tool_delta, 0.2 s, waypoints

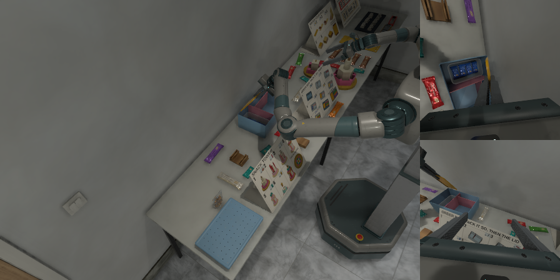R 631 1183 1627, -76 57 31, 38 0 92, 128. L 165 1266 1409, -46 82 34, -66 -57 49, 5. Base. Camera 1560, -8 76 64, 99 10 0

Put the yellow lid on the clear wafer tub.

R500500501500500500500 L500477533500499501495 B500500500
